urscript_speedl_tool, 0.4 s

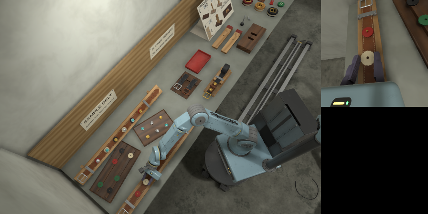R -161 1370 199, -49 55 -68, -82 0 58, 33. Base. Camera 1419, -4 89 44, 100 5 0

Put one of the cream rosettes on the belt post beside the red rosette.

speedl(in_tool([-0.019, 0.001, 0.005, 0.00, 0.00, 0.00]), a=5)
rq_move(149)
set_base([0.000, 0.000, 0.000])
